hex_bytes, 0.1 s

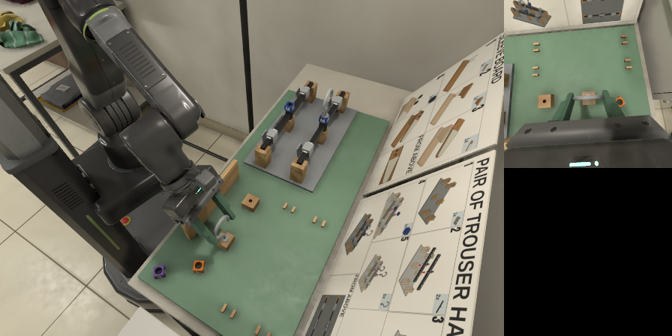R -89 544 286, 42 87 -25, -51 -1 -86, 53. Base. Camera 630, -4 78 62, 100 5 0

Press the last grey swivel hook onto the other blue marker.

81A8027D18008008009BF800800800
